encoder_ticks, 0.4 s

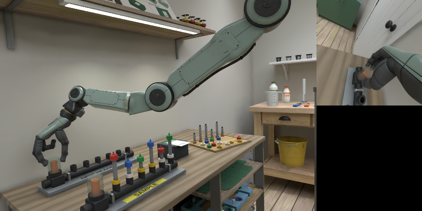R joints -4 49 50 25 -71 -45, 823 154 117, 0 0 -100, 68 73 0, 41, tips 19 22 149, 31 82 150, 8 82 151, -13 49 80. Torso joints 655. Base. Camera 103 762 378, 40 -91 -10, -92 -40 -6
1998,2605,2615,2336,1236,1536,41,19,22,149,31,82,150,8,82,151,-13,49,80,655,0,0,2048

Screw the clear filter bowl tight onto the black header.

1949,2524,2769,2119,1267,1933,22,21,42,145,30,73,148,7,72,147,-13,49,76,655,0,0,2048
